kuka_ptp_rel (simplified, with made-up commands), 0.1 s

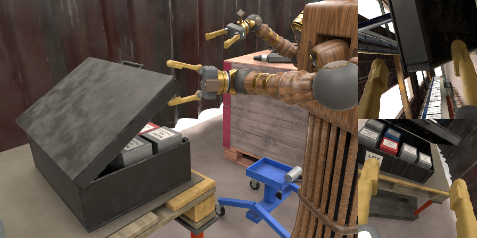R joints 139 139 72 139 99 53 -30, 332 -427 402, 92 31 -25, 37 -90 22, 100. L joints 80 15 82 98 -18 81 8, 616 -14 351, 99 -8 7, 7 3 -100, 90. Torso joints 450. Camera 772 755 554, -20 -91 -37, -97 23 -5

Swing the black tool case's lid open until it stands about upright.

R: PTP_REL {A1 0.00, A2 0.05, A3 0.03, A4 0.02, A5 0.04, A6 0.03, A7 -0.04}
L: PTP_REL {A1 -1.45, A2 -0.17, A3 0.59, A4 1.29, A5 2.20, A6 0.79, A7 1.00}
L: GRIP(89.9)
